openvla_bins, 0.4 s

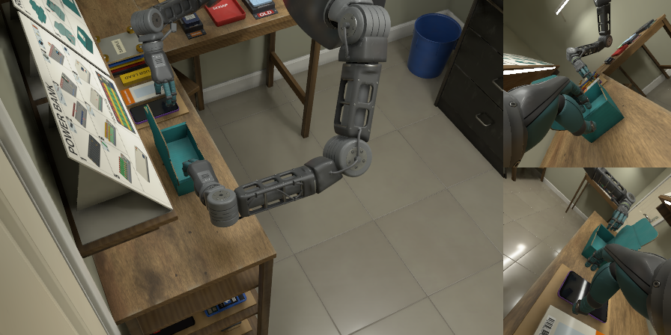R -270 -235 1726, -10 63 77, 42 73 -54, 80, tips 15 -1 124, 24 94 125, 7 94 125, -10 40 66. L -148 33 1525, -32 20 93, 29 95 -10, 27, tips 15 -25 124, 21 -68 125, 4 -68 126, -13 -69 121. Base. Camera 2110, 0 -60 -80

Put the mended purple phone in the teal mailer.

125 151 153 128 126 125 211 128 128 128 128 128 128 128 128 128 128 128 128 129 133 135 128 126 126 72 128 128 128 128 128 128 128 128 128 128 128 128 128 128 128
